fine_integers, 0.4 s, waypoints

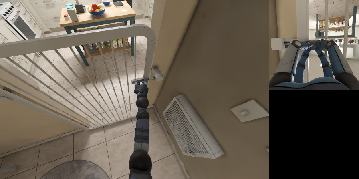R 706 -45 375, 87 -1 -50, 36 70 61, 13, tips 0 -14 146, 14 0 147, 0 15 146, -20 -4 150. Base. Head 0 58. Camera 269 0 994, 53 0 -85, 0 -100 0
70587,-4509,37473,8227,19590,4641,1296,0,-1428,14633,1434,-28,14657,6,1468,14640,-2048,-440,14958,0,0,0,13,10136

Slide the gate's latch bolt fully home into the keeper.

63509,-5062,39490,8160,19656,4701,3824,0,-2817,14631,2811,-28,14644,8,2860,14627,-3015,-123,14667,4,-61,4,2,10137
